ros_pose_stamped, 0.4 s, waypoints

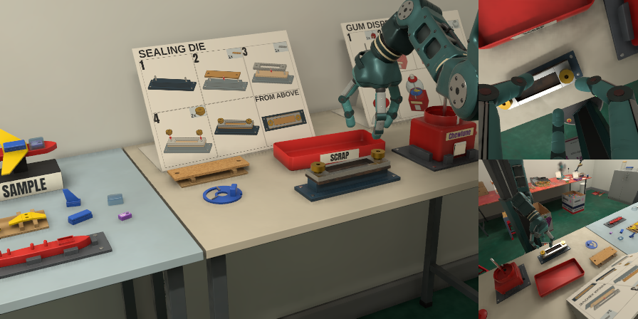R 438 -252 127, 7 -7 -100, -98 -18 -5, 62, tips 0 -47 153, 31 18 153, -31 18 153. Base. Camera -109 801 517, 61 -70 -37, -76 -65 -4
pose: {position: {x: 0.4380, y: -0.2518, z: 0.1265}, orientation: {x: 0.766, y: -0.641, z: 0.049, w: 0.006}}
gripper: {position: 0.0619}
thumb: {thumb_x: 0.0000, thumb_y: -0.0470, thumb_z: 0.1529}
index: {index_x: 0.0306, index_y: 0.0177, index_z: 0.1529}
middle: {middle_x: -0.0306, middle_y: 0.0177, middle_z: 0.1529}
base: {forward: 0.0000, left: 0.0000, turn_left: 0.000}

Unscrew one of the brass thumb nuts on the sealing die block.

pose: {position: {x: 0.4349, y: -0.2611, z: 0.1196}, orientation: {x: 0.678, y: -0.735, z: -0.018, w: 0.024}}
gripper: {position: 0.0336}
thumb: {thumb_x: 0.0000, thumb_y: -0.0300, thumb_z: 0.1499}
index: {index_x: 0.0152, index_y: 0.0083, index_z: 0.1479}
middle: {middle_x: -0.0152, middle_y: 0.0083, middle_z: 0.1479}
